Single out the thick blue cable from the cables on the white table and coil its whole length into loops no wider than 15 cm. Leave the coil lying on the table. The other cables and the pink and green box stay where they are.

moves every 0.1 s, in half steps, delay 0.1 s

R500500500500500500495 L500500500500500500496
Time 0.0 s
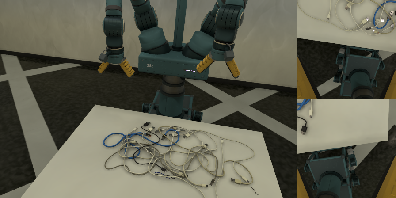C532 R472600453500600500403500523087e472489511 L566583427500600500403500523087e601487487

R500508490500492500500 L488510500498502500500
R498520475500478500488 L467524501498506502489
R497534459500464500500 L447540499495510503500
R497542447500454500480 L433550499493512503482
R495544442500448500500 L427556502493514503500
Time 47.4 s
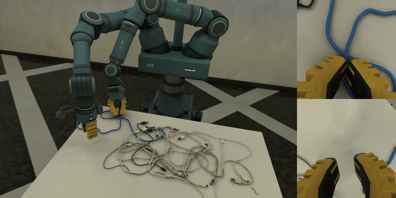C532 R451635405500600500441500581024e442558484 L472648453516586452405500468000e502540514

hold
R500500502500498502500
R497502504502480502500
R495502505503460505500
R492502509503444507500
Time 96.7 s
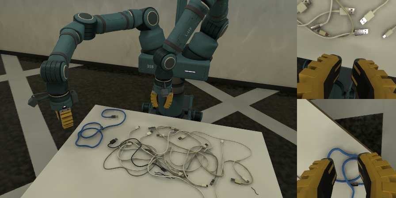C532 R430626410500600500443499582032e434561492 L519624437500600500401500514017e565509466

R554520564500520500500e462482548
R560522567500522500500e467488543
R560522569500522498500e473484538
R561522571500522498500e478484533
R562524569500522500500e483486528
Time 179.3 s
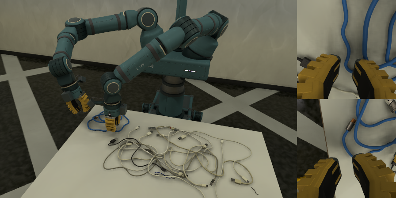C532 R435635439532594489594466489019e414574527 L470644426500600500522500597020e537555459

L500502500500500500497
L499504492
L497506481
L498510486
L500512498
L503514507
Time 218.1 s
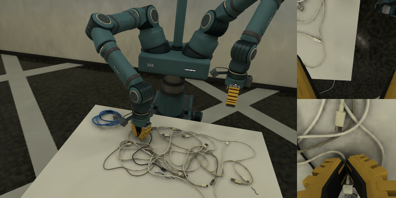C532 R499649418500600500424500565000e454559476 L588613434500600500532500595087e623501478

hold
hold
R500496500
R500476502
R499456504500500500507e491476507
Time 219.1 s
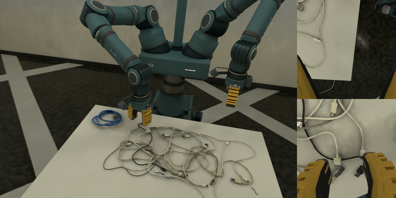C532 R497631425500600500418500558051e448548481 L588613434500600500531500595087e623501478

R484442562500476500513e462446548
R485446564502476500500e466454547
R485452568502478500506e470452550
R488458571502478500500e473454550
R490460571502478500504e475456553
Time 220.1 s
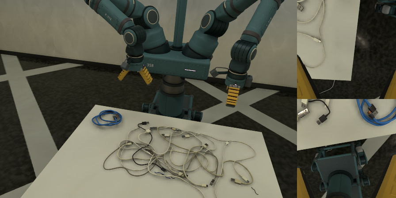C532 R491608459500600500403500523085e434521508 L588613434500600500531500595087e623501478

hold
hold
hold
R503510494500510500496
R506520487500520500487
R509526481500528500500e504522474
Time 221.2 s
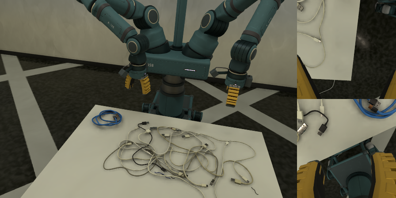C532 R495618453500600501418500557054e438528498 L588613434500600500532500595087e623501478

R512532478498536500500
R514534478500538500489e510528473
R513534480500536500500e512528474
R511534480500538500491e514526474
R514536478500536500500e514530474
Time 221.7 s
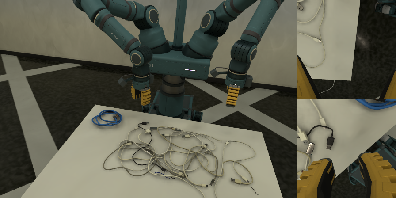C532 R498627447500600500443500582031e441535491 L588613434500600500532500595087e623500478

R516542478500536500495
R514554474498536500500
R515560472498532500500
R511560480500524500500
R508554487500516500500e513546480
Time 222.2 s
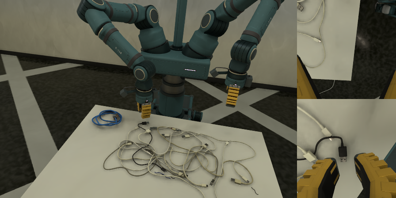C532 R502641440500600500473500596024e447546482 L588613434500600500532500595087e623500478

R503546494
R500534500
R500518500
hold
R500504500500500500497
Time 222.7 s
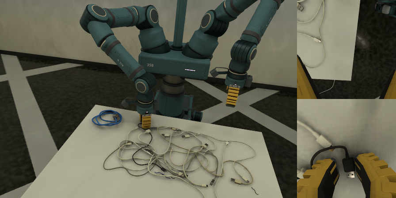C532 R503650439500600500478500597025e448552481 L588613434500600500532500595087e623500478

R500504500500500500490
R500504500500500500490
R500504500500500500490
hold
hold
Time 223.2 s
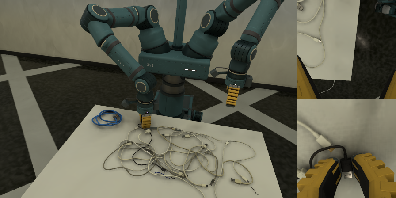C532 R503650439500600500478500598017e448552481 L588613434500600500532500595087e623501478

hold
hold
R500504500
hold
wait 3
R500500500
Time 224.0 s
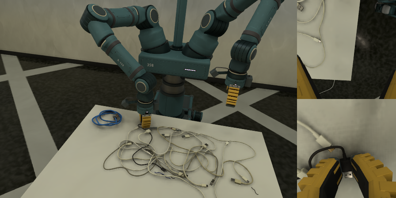C532 R503650439500600500478500598014e448552481 L588613434500600500532500595087e623501478

R500498500500498500500
R500498502500490500500
R499498504500482500500
R497498504500474500500
R497498504500468500500
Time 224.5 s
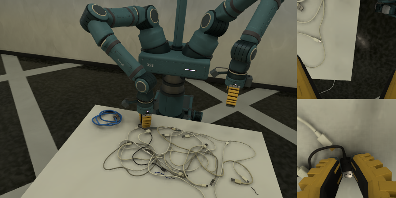C532 R503650440500600500471500596014e448551481 L588613434500600500532500595087e623501478

R497500506500466500500e493500505
R495500505500466500500
R495500505500464500500
R495498505500466500500
R495500507500466500500
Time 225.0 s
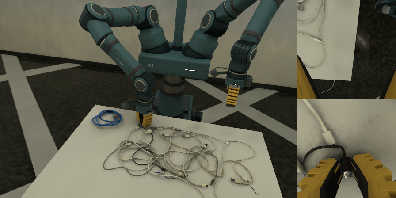C532 R502649441500600500443500582014e447551482 L588613434500600500531500595087e623501478

R495500507500466500500e491502507
R495500505500466500500e491502507
R495500505500466500500
R493500505500466500500
R493500505500468500500
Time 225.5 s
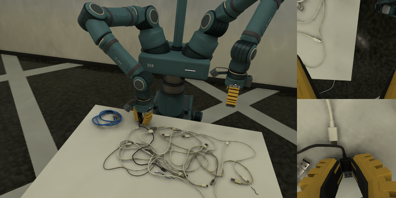C532 R500649443500600500419500559014e445550483 L588613434500600500531500595087e623501478

R493500503500470500500
R494500501500474500500
R496500501500482500500
R498500502500488500500e493506503
R500502500500504500500
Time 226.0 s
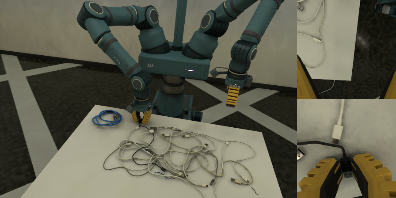C532 R498649443500600500406500535014e444550484 L588613434500600500532500595087e623501478

R504502499500520500500
R509502497500528500500
R507502497500528500509
R502502498500518500500
hold
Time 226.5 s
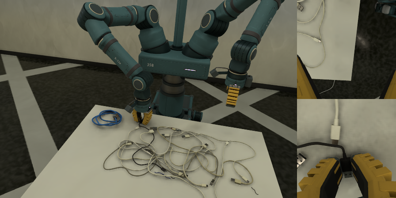C532 R500650443500600500414500550014e445550483 L588613434500600500532500595087e623500478

hold
R500500500500500500500
hold
hold
hold
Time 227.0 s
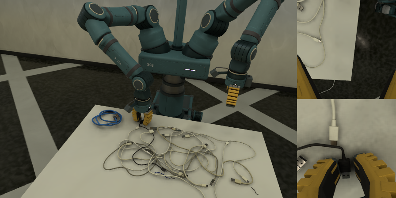C532 R500650443500600500415500553022e445550483 L588613434500600500532500595087e623500478

R500496500
R500478500
R500456500500500500508
R499436508500496500500e489456520
R495422515500490500527e483448530
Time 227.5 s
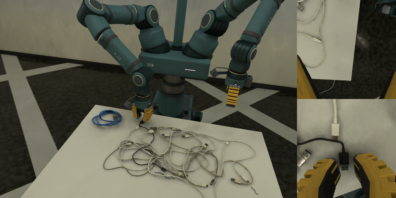C532 R500643443500600500415500553021e445547484 L588613434500600500532500595087e623500478

R488422526500484500500e480442537
R484424536502478500539e479438543
R483426540502476500500e480440547
R483426540500476500513e482442550
R486434536500478500500
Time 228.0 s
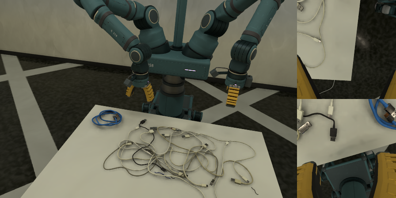C532 R496622452500600500407500536072e439531495 L588613434500600500532500595087e623501478

R487446530502482500508
R490456523502486500500
R493468517500490500500
R496482510500494500500
hold
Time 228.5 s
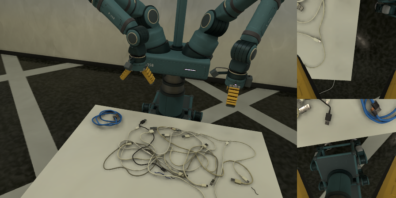C532 R493609459500600499403500523087e437519506 L588613434500600500532500595087e623500478

hold
hold
hold
hold
hold
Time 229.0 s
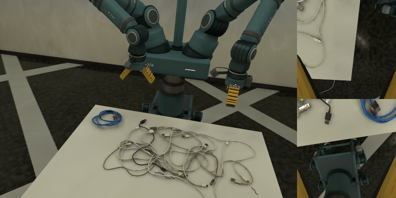C532 R493609459500600500403500523087e437518506 L588613434500600500532500595087e623500478

hold
hold
hold
hold
hold
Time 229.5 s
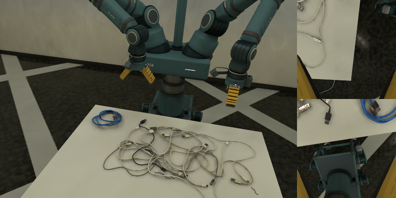C532 R493609459500600500403500523087e437518506 L588613434500600500532500595087e623500478

done
